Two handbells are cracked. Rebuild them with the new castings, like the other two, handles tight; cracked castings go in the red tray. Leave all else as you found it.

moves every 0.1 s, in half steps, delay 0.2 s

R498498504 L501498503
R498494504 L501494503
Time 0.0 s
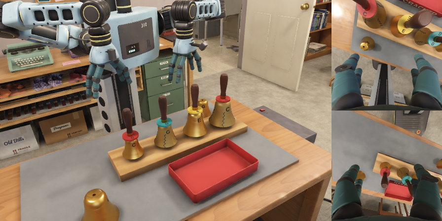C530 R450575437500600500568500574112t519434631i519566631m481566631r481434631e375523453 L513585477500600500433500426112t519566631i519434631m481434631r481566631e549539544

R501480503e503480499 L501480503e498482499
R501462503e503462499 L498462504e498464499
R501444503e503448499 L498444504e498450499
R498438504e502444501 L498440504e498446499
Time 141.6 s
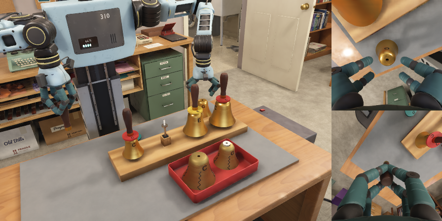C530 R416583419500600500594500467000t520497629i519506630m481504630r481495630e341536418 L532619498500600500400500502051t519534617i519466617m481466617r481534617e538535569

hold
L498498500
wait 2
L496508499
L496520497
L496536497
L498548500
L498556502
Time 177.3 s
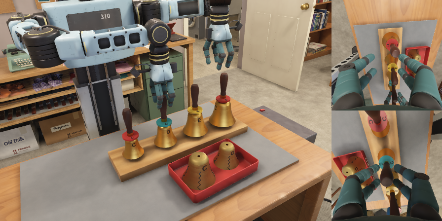C530 R491591436500600501452499588028t519478631i519522631m481522631r481478631e416538422 L542573469500600500555500417042t518529632i519470631m481472631r481531632e548536544

R498498502500356498500t500501500 L507500491500376500500t500496500i500506500m500504500r500494500
R498498500500358498500i500499500e502500500 L507500491500376500500t500497499i500504499m500504499r500496499e501494490
R498498500500358498500t500501500i500499500m500499500r500501500 L507500491500378500500t500499500i500503500m500502500
R496498499500358498500t500501500 L507502493500378500500i500501500r500499500
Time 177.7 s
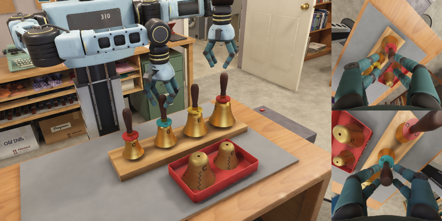C530 R491591436500600500403500524025t519479631i519521631m481521631r481479631e416538422 L543573468500600500596500474027t518521631i519478631m481479631r481522631e548536542

R496498501500358498500 L507502495500378500500
R496498501500358498500 L505504495500378500500
R498498502500356500500 L505502495500378500500
R498498502500356500500 L505504495500378500500
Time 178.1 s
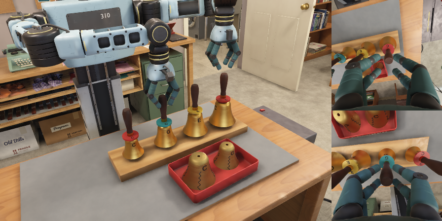C530 R491591436500600500423500436023t519480631i519520631m481520631r481480631e415538422 L545574466500600500586500551026t518521631i519479631m481480631r481521631e548535541

R498498502500356498500 L505504495500378500500
R496498499500358498500 L503504496500398500500
R496498499500358498500 L500500498500436500500
R496498499500358498500
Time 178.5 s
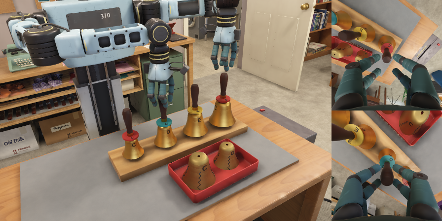C530 R491591436500600500485500401023t519480631i519520631m481520631r481480631e416537422 L546575465500600500543500590026t518521631i519479631m481480631r481521631e548536540

R498498502500358500500
R498500502500356500500
R498500502500356500500
R498498502500356498500
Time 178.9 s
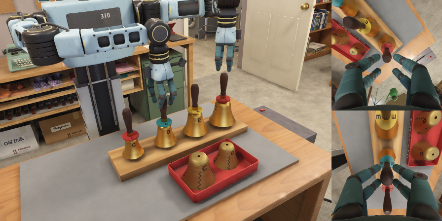C530 R491591436500600500562500422023t519480631i519520631m481520631r481480631e416537422 L546575465500600500531500595026t518521631i519479631m481480631r481521631e548536540

R498498502500358498500
R496498499500382500500
R496498499500426500500
hold
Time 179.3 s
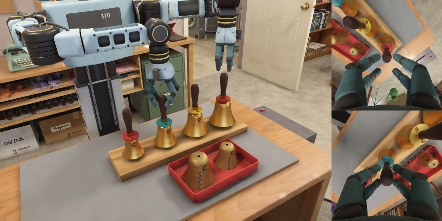C530 R491591436500600500600500491023t519480631i519520631m481520631r481480631e416537422 L546575465500600500531500595026t518521631i519479631m481480631r481521631e548536540

hold
hold
hold
L496510501t500498500i500502500m500501500r500498500
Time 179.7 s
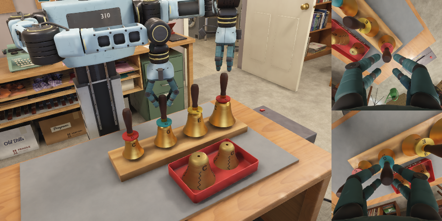C530 R491591436500600500600500505023t519480631i519520631m481520631r481480631e415537422 L547575465500600500531500595026t518521631i519479631m481480631r481521631e548536540

L496524501500502500500t500495498i500506498m500506498r500494498
L498542502500506500500t500496500i500504500m500504500r500496500
L498554502500508500500t500496499i500505499m500505499r500495499
L498552502500508500500t500499501i500501501m500500501r500499501
L496542501t500497499i500504499m500504499r500496499
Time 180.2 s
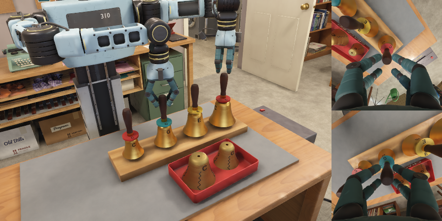C530 R491591436500600500600500505023t519480631i519520631m481520631r481480631e416537422 L547581465500600500533500594017t518517631i519483631m481484630r481517631e548537541

L496526501t500501500i500499500m500499500r500501500
Lt500501500i500499500m500499500r500501500
Lm500498501
hold
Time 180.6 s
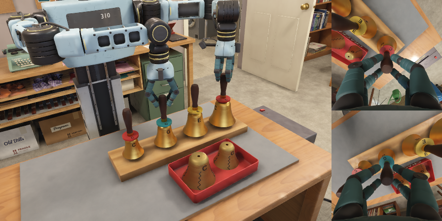C530 R491591436500600500600500505023t519480631i519520631m481520631r481480631e415537422 L546586465500600500536500593015t518516630i519485630m481485630r481515631e548538542

hold
Rt500505500i500495500m500495500r500505500 L498498502500502500500t500496500i500504500m500505500r500496500
R498500502500502500500 L498498500500504500500
R498500502500504500500i500495500r500505500 Lt500495500m500505500r500496500
Rt500505500i500495500m500495500r500505500 L498498500500504498500t500495500i500504500m500505500r500496500
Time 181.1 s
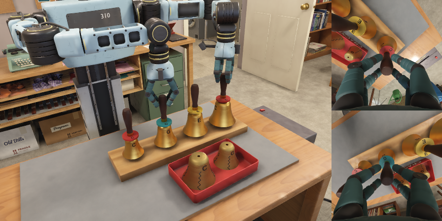C530 R491591436500600500600500505017t519484631i519517631m481517631r481483631e416537422 L546587466500600500536500593012t518514631i519486631m481486631r481514631e548538542

R498498502500504500500t500505500i500495500m500495500r500505500 L498498502500504498500t500496500i500504500m500505500r500496500
R496498501500504500500i500495500m500495500r500505500 L498498502500512500500t500495500m500505500r500496500
R496498501500504500500t500505500i500495500m500495500r500505500 L498498502500548500500t500495500i500504500m500505500r500496500
R496498501500512500500t500505500i500495500m500495500r500505500 L496498501500592500500t500501500i500504500m500500499r500495500e502494498
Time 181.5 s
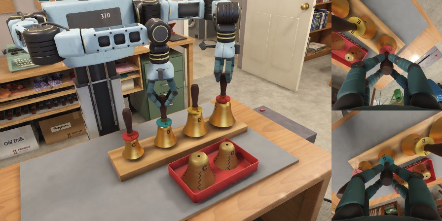C530 R491591436500600500600500502006t519489631i519511631m481511631r481489631e416537422 L547587465500600500542500591003t519509631i519490631m481491631r481510631e548538542

R498498500500550500500i500495500m500495500r500505500 L496498501500622500500t500502500i500504500m500499500r500495500
R498500500500592500500t499500500i500494500m500500499r500505500 L496498501500636500500t500496499i500505498m500506498r500495498
R498500502500622500500t500506497i500491496m500491496r500509496 L498498502500640500500t500489495i500513493m500516493r500487493
R496500501500636500500t500512494i500483491m500482491r500517491 L498498502500642500500t500483492i500521487m500524487r500479487
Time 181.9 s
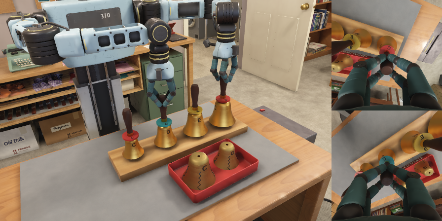C530 R491591436500600500598500479000t519492631i519507632m481509632r481493631e416537422 L546587465500600500585500553001t519509631i519492631m481492631r481508632e548538542

R496498501500640500500t500517491i500477486m500475486r500523486 L498498500498644500500t500485492i500522487m500523487r500478487
R496498501498642500500m500477487e504510503 L496496499498644500500
R496498501498642500500r500521487 L496496501500642500500e502498498
R496498501500642500500 L496496501500642498500
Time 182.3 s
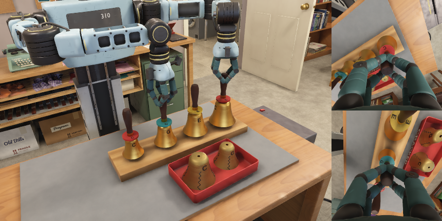C530 R491591436500600500553500415000t519494630i519505631m481506630r481495630e416537422 L547587465500600500596500474000t519504630i519494630m481496630r481506630e548538542

R496498499500642500500 L498496502500642498500
R496498501500644500500 L498496502500644500500
R498496502500644502500 L498496502500644500500
R498498502500644502500 L496496501500642500500
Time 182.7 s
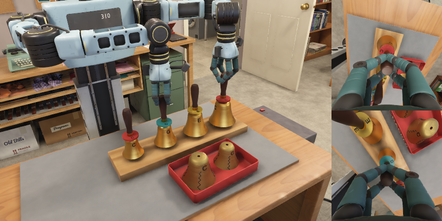C530 R491591436500600500474500403000t519494630i519505631m481506630r481495630e415538422 L547587465500600500546500411000t519504630i519494630m481496630r481506630e548538542

R498498502500642502500 L496496501498642500500
R496498501498642500500 L496496501498642500500
R496498501498642500500 L496496501498642500500e502496498
R496496501500642500500 L498496502500642500500
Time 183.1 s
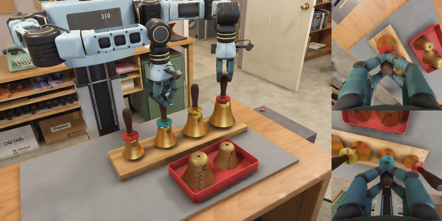C530 R491591436500600500411500454000t519494630i519505631m481506630r481495630e416538422 L547587465500600500466500406000t519504630i519494630m481496630r481506630e548538542

R496496501500642500500 L498496502500644500500
R496498501500642502500 L498496502500644500500
R496498501500642502500 L496496501498642500500
R498498502500644502500 L496496501498642500500
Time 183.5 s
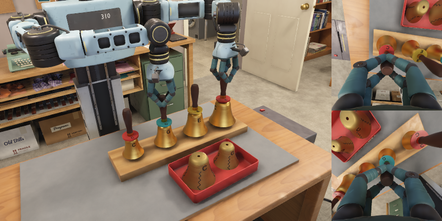C530 R491591436500600500406500534000t519494630i519505631m481506630r481495630e415538422 L547587465500600500408500461000t519504630i519494630m481496630r481506630e548538542

R498498502500644500500 L496496501500642500500
R496498501500642500500 L496496501500642498500
R496496501500642500500 L498496502500644498500e503496496
R496496501500642500500 L498496502500644500500
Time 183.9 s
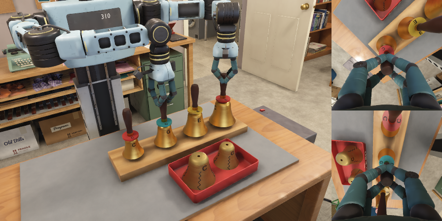C530 R491591436500600500461500592000t519494630i519505631m481506630r481495630e416538422 L547587465500600500409500541000t519504630i519494630m481496630r481506630e548538542

R496498501500642502500 L498496502500642500500
R498498502500642502500 L496496501500634500500
R498498502500644500500 L496496501500596500500
R498496502500636500500 L496496501500554500500
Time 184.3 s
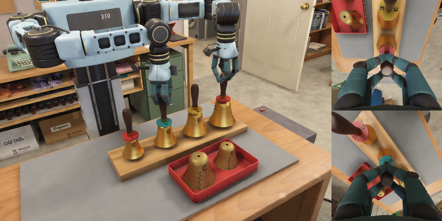C530 R491591436500600500541500591000t519494630i519505631m481506630r481495630e416538422 L547587465500600500468500595000t519504630i519494630m481496630r481506630e548538542

R496496501500598500500
hold
hold
hold
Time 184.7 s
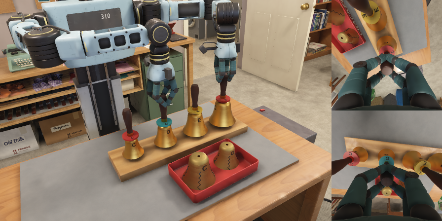C530 R491591436500600500586500551000t519494630i519505631m481506630r481495630e416538422 L547587465500600500491500600000t519504630i519494630m481496630r481506630e548538542

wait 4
L498494502
hold
hold
R496494501500498500500t500512494i500481489m500481489r500518489 L496494501500496500500t499489494i500518490m500518489r500481489
R496494501500488500500t500503498i500493495m500492495r500507495 L496494501500486500500t499498498i500507496m500507495r500492495
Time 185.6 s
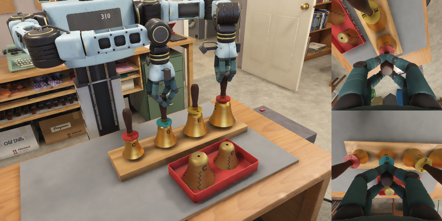C530 R491591436500600500587500549000t519494630i519505631m481506630r481495630e416538422 L547587465500600500491500600000t519504630i519494630m481496630r481506630e548538542

R496496501500448500500t500493501i500507500m500506500r500493500 L496494501500448500500t499508501i500494500m500493500r500505500
R496496501500406498500t500489501i500512501m500511501r500488501 L496494501500406500500t499512501i500490501m500488501r500510501
R496496501500376498500i500512501r500488501 L496494501500376500500i500489501r500510501
R496496501500364498500i500510500m500509501r500491501 L496496501500364500500t500508501m500491501r500510501
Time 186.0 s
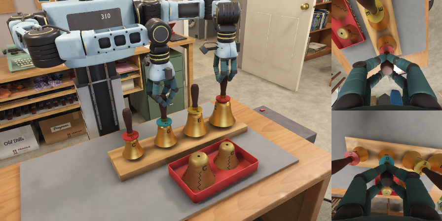C530 R491591436500600500573500569004t519489630i519510631m481510630r481491630e416538422 L547587465500600500466500594005t519511630i519490630m481491630r481510630e548538542

R498500502500360498500i500504500m500504500r500497500 L498500502500360500500t500503500m500496500r500505500e502496498
R498500502500358500500i500501500m500501500 L498500502500358500500i500499500r500501500
R498500502500356500500i500499500 L498498502500356500500t500499500
R496498501500356498500 L498498502500356500500
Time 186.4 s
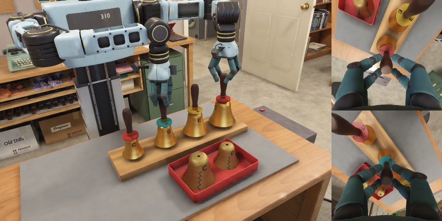C530 R491591436500600501502499600019t519483631i519518631m481517631r481483631e416538422 L547587465500600500409500541019t519518631i519483631m481483631r481518631e548538542

R496498501500356498500i500499500 L498498502500356500500
R496498499500358498500 L498498502500356500500
R498498500500358498500 L496498501500356500500
R498498500500358498500 L496498501500358500500
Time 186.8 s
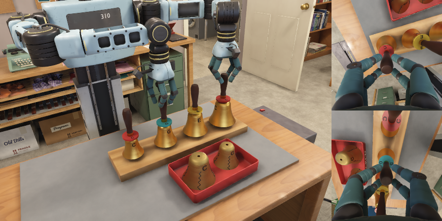C530 R491591436500600500420499561018t519483631i519517631m481517631r481483631e416537422 L547586466500600500413499451018t519517631i519483631m481483631r481517631e548538542

R498500502500358498500 L498498502500358500500e503496496
R496500501500356498500 L498498502500358500500
R496498501500356498500 L498498500500356500500
R496498501500356498500 L496498499500356500500
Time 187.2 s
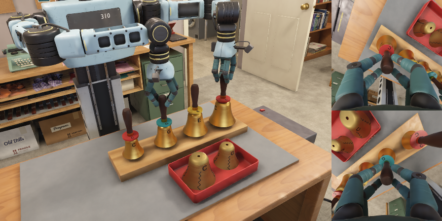C530 R491591436500600500400500493018t519483631i519517631m481517631r481483631e416537422 L547586466500600500467499406018t519517631i519483631m481483631r481517631e548538542

R498498502500358498500 L496498499502356500500
R498500500500358498500 L496498501502358500500
R498498500500358498500 L498498502500358500500
R496498501500358498500 L498498502500358500500
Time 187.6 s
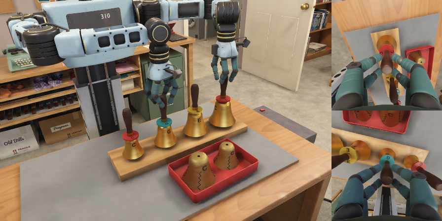C530 R491591436500600500438500421018t519483631i519517631m481517631r481483631e416537422 L546586466500600500548500412018t519517631i519483631m481483631r481517631e548538542

R496498501500358498500 L498498502500356500500e503496496
R496500501500358498500 L498498502500356500500
R498500500500356500500 L498498500500356500500
R498500500500356500500 L496500499500356500500
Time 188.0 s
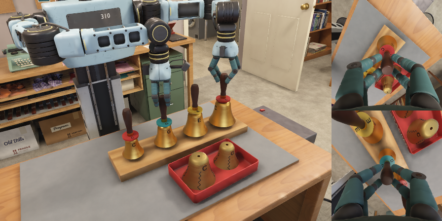C530 R491591436500600500516500401018t519483631i519517631m481517631r481483631e415537422 L547586466500600500597500476018t519517631i519483631m481483631r481517631e548538542

R498498502500356500500 L496500501500358500500
R498498502500358498500 L498498502500358500500
R496498501500358498500 L498498502500358500500
R496498501500366498500 L498498502500364500500
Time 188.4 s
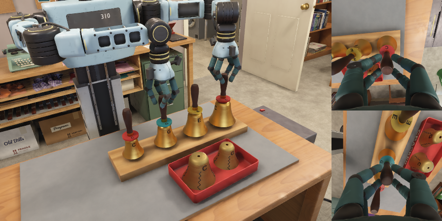C530 R491591436500600500584500445018t519483631i519517631m481517631r481483631e416537422 L547587466500600500583500555018t519517631i519483631m481483631r481517631e548538542

R498498502500404500500 L496498501500402500500e502496498
R498498502500446500500 L498498500500446500500
hold
L498498502
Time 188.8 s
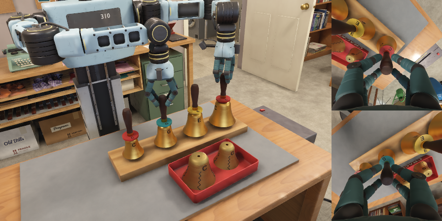C530 R491591436500600500600500503018t519483631i519517631m481517631r481483631e416537422 L547587466500600500536500593018t519517631i519483631m481483631r481517631e548538542

hold
L496498501
R496500499500502500500t500505500i500495500m500496500r500504500 Lt500495500i500504500m500504500r500495500
L498498502500502500500
R498500500500504500500i500495500m500495500r500504500 L498498502500504500500t500495500i500504500m500504500r500495500
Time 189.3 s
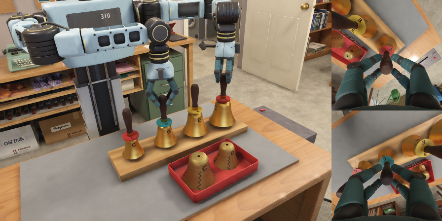C530 R491591436500600500600500506017t519483631i519517631m481517631r481483631e416537422 L547586466500600500534500594018t519517631i519483631m481483631r481517631e548538542

R498498502500504500500t500505500i500495500m500495500r500504500 L498498502500504500500t500495500i500504500m500504500r500495500
R498498502500504500500t500505500i500495500m500495500r500504500 L496498499500504500500t500495500i500504500m500504500r500495500
R498498502500504500500t500505500i500495500m500495500r500504500 L496498499500504500500t500495500i500504500m500504500r500495500
R496498501500528500500t499505500i500495500m500495500r500504500 L496498499500528500500t500495500i500504500m500504500r500495500
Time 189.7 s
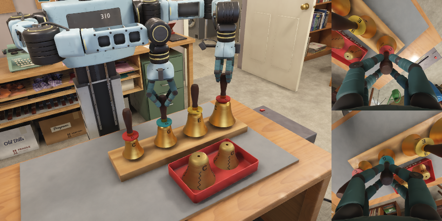C530 R491591436500600500600500504005t519489631i519511631m481512631r481488631e416537422 L547586466500600500535500594007t519510631i519487631m481487631r481511631e548538542

R496500501500572500500i500495500m500501500r500505500 L498498502500572500500i500504500m500499500r500499500
R496500501500610500500m500501500r500505500 L498500502500610500500i500505500m500499500
R498500500500632500500r500505500 L498500502500632500500i500505500
R498500500500640500500t500507496i500490495m500488495r500508496 L498500502500640500500i500502499m500502499r500497498
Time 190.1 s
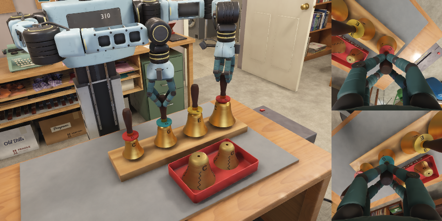C530 R491591436500600500598500480000t519493632i519507632m481510632r481492631e416537422 L547586466500600500556500583000t519506631i519490631m481489631r481509632e548538542

R498500500500642500500t500514493i500481490m500479490r500516491e502506500 L496498501498642500500t500493497i500510495m500511496r500487495
R496500501498642500500t500518491i500475485m500473486r500522487 L496498499498642500500t500487493i500519489m500520490r500479489e502496498
R496498501498642500500r500521487 L496498499500644500500t500484491i500524486m500523488r500475486
R496498501500644502500m500477487 L498496502500644498500
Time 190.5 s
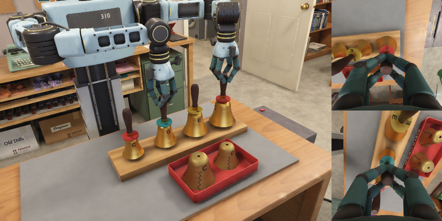C530 R491591436500600500554500416000t519494631i519505631m481507630r481495630e416537422 L547587466500600500599500517000t519504631i519492631m481491630r481507631e548538542

R496498501500644500500 L496496501500644498500
R496498501500644500500 L496496501498642500500
R496498501500642500500 L496496501500642500500
R496498501500642502500 L498496502500642500500
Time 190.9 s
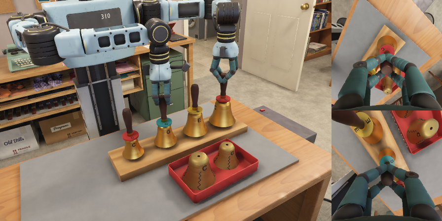C530 R491591436500600500464500407000t519495631i519505631m481506630r481495630e415537422 L547587466500600500572500431000t520503630i519492631m481494629r481504630e548538542

R496498501500642502500e506506503 L498496502500644500500
R496498501500644502500 L496496501498644500500e502496498
R498498502500644502500 L496496501498644500500
R496498501500644502500 L496496501498644500500
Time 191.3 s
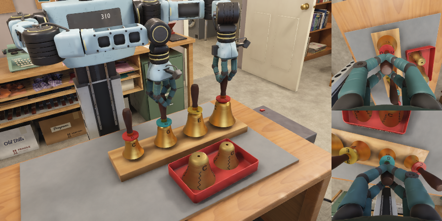C530 R491591436500600500412500453000t519495631i519505631m481506630r481495630e415537422 L547587466500600500508500400000t520503630i519492631m481494629r481504630e548539542

R496498501500642500500 L496496501500642500500
R496498501498642500500 L496496501500642500500
R496498501500642500500 L498496502500642500500
R498498502500644502500 L498498502498644500500
